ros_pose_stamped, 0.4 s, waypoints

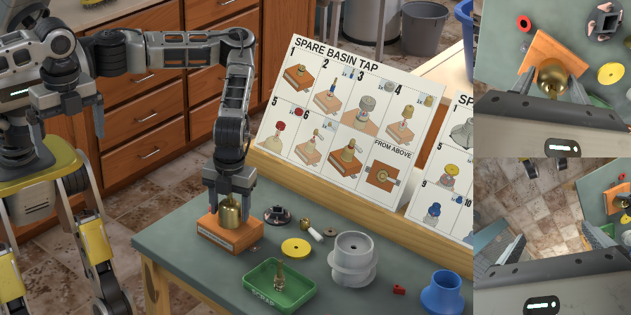R 341 -6 341, 0 0 -100, 0 100 0, 110. L 400 316 68, 0 0 -100, 85 53 0, 64. Base. Camera 1459 -408 1052, -69 48 -55, 57 82 0
right_pose: {position: {x: 0.3411, y: -0.0063, z: 0.3410}, orientation: {x: 0.000, y: 1.000, z: 0.001, w: 0.000}}
right_gripper: {position: 0.1100}
left_pose: {position: {x: 0.4001, y: 0.3157, z: 0.0678}, orientation: {x: 0.482, y: 0.876, z: 0.001, w: 0.001}}
left_gripper: {position: 0.0643}
base: {forward: 0.0000, left: 0.0000, turn_left: 0.000}

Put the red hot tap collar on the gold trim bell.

right_pose: {position: {x: 0.3411, y: -0.0062, z: 0.3412}, orientation: {x: 0.000, y: 1.000, z: 0.001, w: 0.000}}
left_pose: {position: {x: 0.3939, y: 0.3171, z: 0.1190}, orientation: {x: 0.362, y: 0.932, z: -0.001, w: 0.001}}
